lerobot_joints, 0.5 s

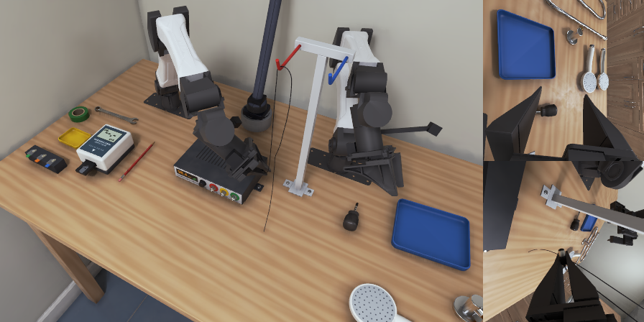R joints 51 31 75 34 54 25, 288 165 134, -13 76 -63, -57 46 68, 10. L joints -23 -62 148 54 105 -120, 205 449 147, 48 48 -73, 87 -15 47, 75. Camera 802 377 752, -60 -33 -73, -47 88 0
{"right_j1.pos": 51.1, "right_j2.pos": 31.5, "right_j3.pos": 75.5, "right_j4.pos": 34.3, "right_j5.pos": 54.3, "right_j6.pos": 25.2, "right_grip.pos": 13, "left_j1.pos": -23.3, "left_j2.pos": -62.3, "left_j3.pos": 147.7, "left_j4.pos": 53.9, "left_j5.pos": 104.6, "left_j6.pos": -119.6, "left_grip.pos": 100}

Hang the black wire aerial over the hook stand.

{"right_j1.pos": 52.3, "right_j2.pos": 38.4, "right_j3.pos": 74.5, "right_j4.pos": 33.4, "right_j5.pos": 55.3, "right_j6.pos": 15.4, "right_grip.pos": 7, "left_j1.pos": -23.3, "left_j2.pos": -62.3, "left_j3.pos": 147.7, "left_j4.pos": 53.9, "left_j5.pos": 104.6, "left_j6.pos": -119.6, "left_grip.pos": 100}
